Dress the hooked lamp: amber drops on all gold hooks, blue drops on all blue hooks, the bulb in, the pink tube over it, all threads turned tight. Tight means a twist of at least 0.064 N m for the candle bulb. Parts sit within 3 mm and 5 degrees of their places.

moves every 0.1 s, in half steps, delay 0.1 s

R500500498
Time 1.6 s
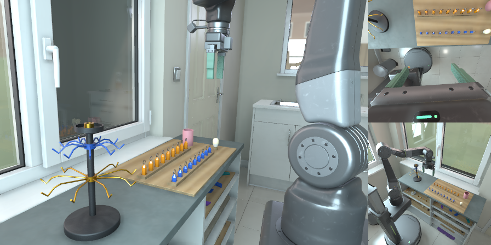C511 R525504453500600500536500593110e567427373

B500496500
B501484500
B501469500
B502455500
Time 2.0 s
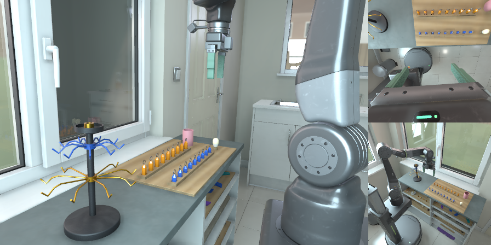C511 R526504458500600500536500593110e570427379

B502447500
B502443500
B502444500
R500498498 B502450500
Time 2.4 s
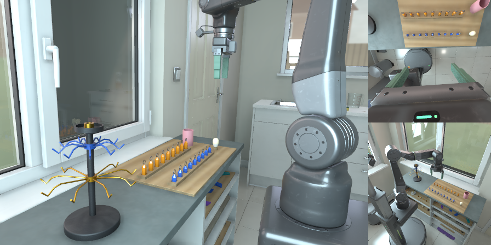C511 R535504482500600500536500593110e577427402

B502461500
B501475500
hold
hold
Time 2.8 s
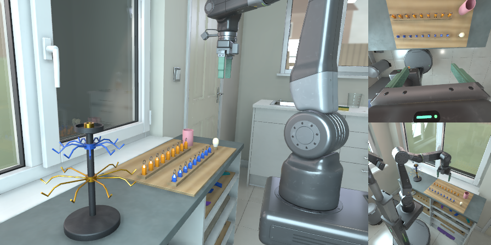C511 R538504494500600500536500593110e581427413

hold
hold
hold
hold
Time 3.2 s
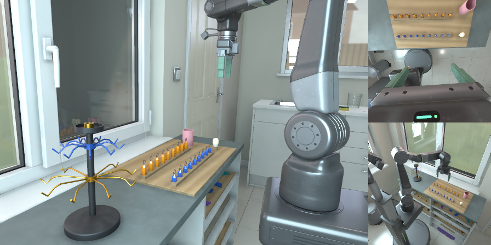C511 R538504493500600500536500593110e581427413

hold
hold
R481514492498500498460
R462532486499500496460
R441550478497502493460
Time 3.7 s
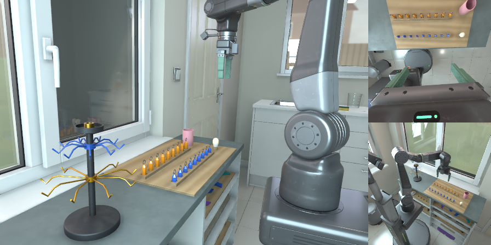C511 R536506492501600499536500593110e579427414

R426560473496502491500
R418566472496502491460
R416568471496502491460
R418568470496502491462
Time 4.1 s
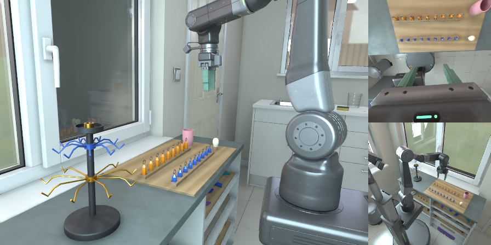C511 R517521486509599496537500593060e567429422

R418568470496502491500
R420568470496502491500
R418566472495502493500
R418566472495502493500
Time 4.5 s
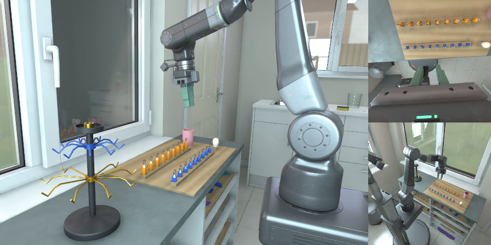C511 R502535480516598493539500592032e550435428

R420566470496502491500
R420568470496502491500
R422568470498502491500
R422568470498502491500
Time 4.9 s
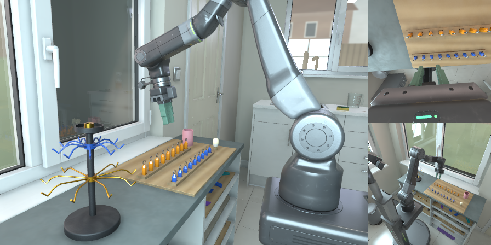C511 R484550474523597490540500592032e530445432

R424570471495502493500
R428572472495502493500
R438572473497502493500
R463562479499502496500
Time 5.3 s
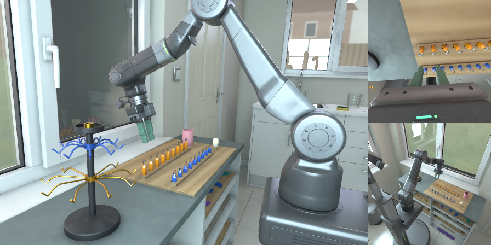C511 R467565468529595487541500591032e513459434

R491548486
R501524494500500500500
hold
hold
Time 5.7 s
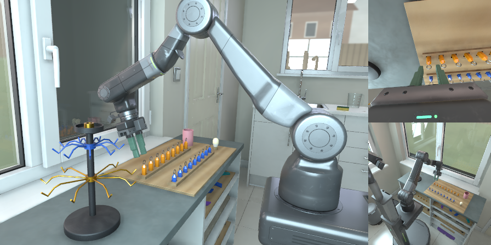C511 R464574465531594486542499591032e509463434

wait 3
R502498498
hold
R502498498
hold
hold
R511524494
R518548491
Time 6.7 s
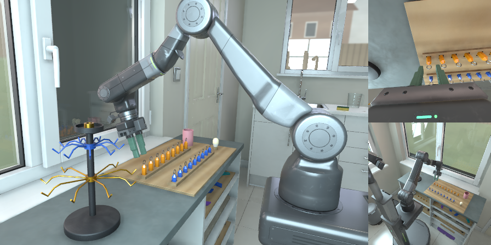C511 R464574465531594486542500591032e509463434

R518556489
R516546491500500502468
R511528494
R505510497500500500500
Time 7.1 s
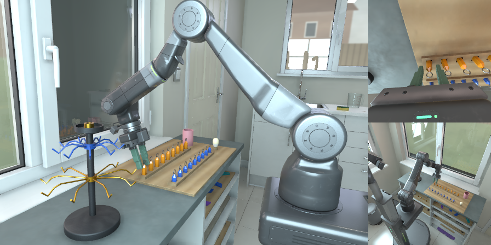C511 R468586463531594486542500591032e506466435

R502500498
hold
R502498500
hold
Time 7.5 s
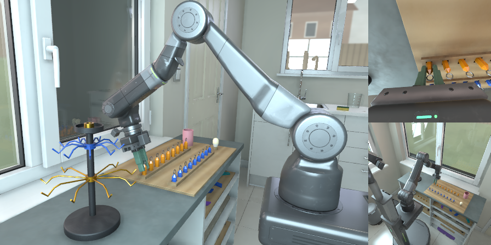C511 R468586463531594486542500591016e506466434

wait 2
R502480500
R498458498
R485436485500494502500
R465428469499486504500
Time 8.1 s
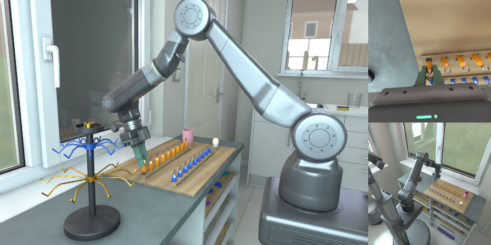C511 R467578462531594486540500592016e509463433

R445436450501480506500
R429452437500474508500
R422464430500472508500
R422468430502470509500
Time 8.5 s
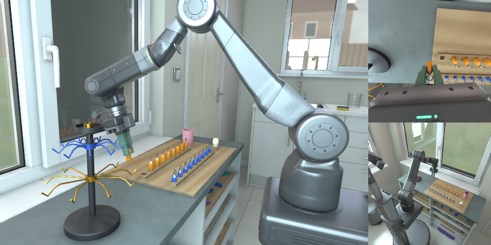C511 R452567449528596492523501597016e508461423

R420468429502470509500
R423470428503470507500
R423474428503470507500
R423476426501470506500
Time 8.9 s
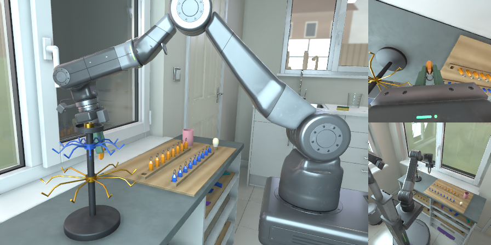C511 R432560432523597501497500600016e503465412

R425476424501468506500
R430480421503468505500
R437484414504468503500
R445488408504466503500
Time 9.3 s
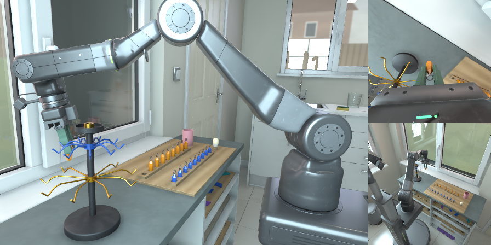C511 R417556413520598508473497596016e496474401

R456494402504466501500
R467498400504466499500
R482504396503466496500
R499510394501466496500
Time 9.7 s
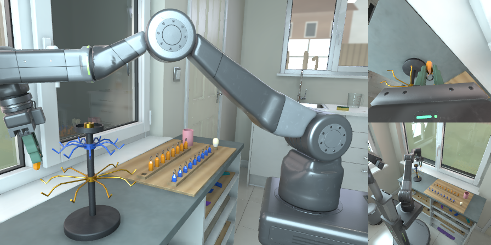C511 R411557394519597515452495587016e492484387

R519514396501466494500
R535518403504466491500
R555524417504466489500
R568528436505468487500
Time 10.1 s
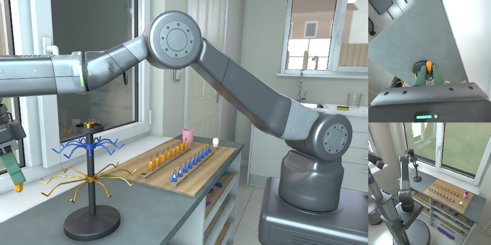C511 R420562371520595524428498570016e495484374

R559528469502478490500
R541528498501490496500
R521518508
hold
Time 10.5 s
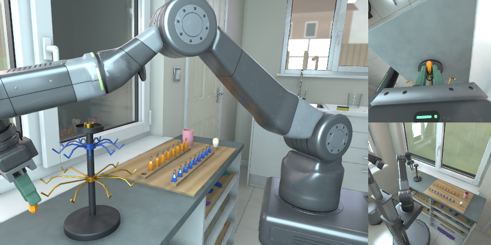C511 R427567369521594526423500564016e499480371

R504498501
hold
R504498503
R509506508
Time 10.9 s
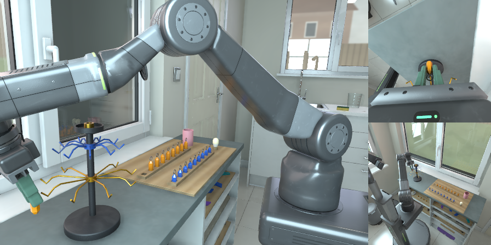C511 R427567369522594526423500564016e499479371

R514514513500498500500
R514516513
R512514513
R512514513
